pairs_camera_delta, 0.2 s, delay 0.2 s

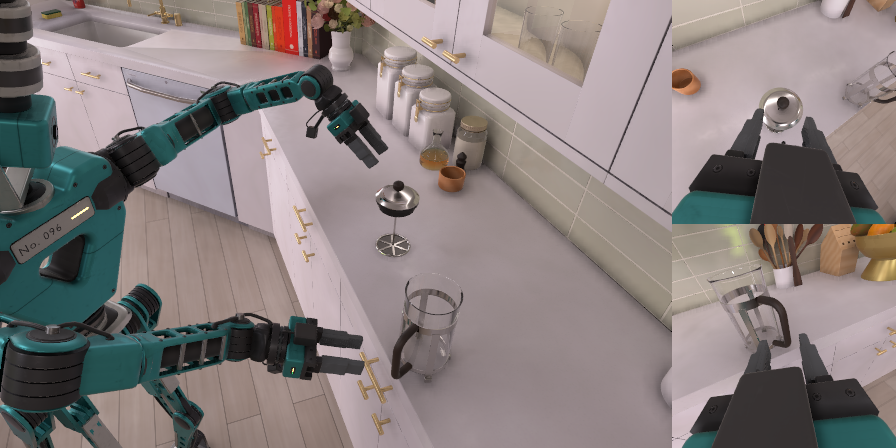R 34 228 837, 98 16 13, 0 62 -78, 42. L 91 -159 1091, 65 73 22, -40 57 -72, 56. Camera 814, 0 -78 -62

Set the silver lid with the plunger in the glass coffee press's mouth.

R: position x=+7 y=+2 z=+0 rotation rx=+0.0 ry=+0.3 rz=-0.1 | L: position x=+3 y=+3 z=+2 rotation rx=-0.1 ry=-0.1 rz=-0.1
